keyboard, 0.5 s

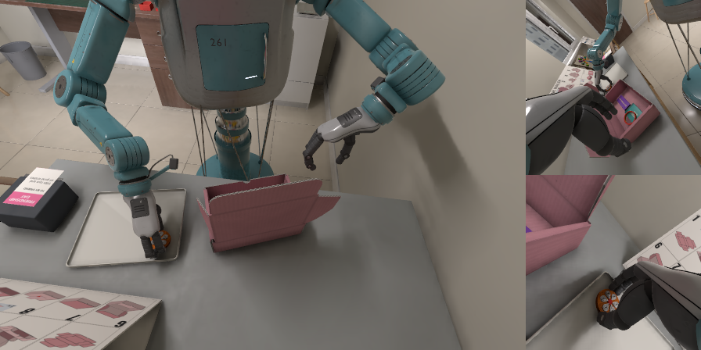R -226 574 260, 1 100 -1, 24 -2 -97, 46, tips 15 17 124, 21 78 126, 4 79 125. L 164 396 374, 0 100 -7, 99 1 17, 52, tips 16 -14 124, 21 -81 126, 4 -80 125. Base. Camera 1333, 4 77 63, 100 -5 0

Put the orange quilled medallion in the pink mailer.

R> i1 z8 thumb 0 -4 0 index 0 6 0 middle 0 4 0
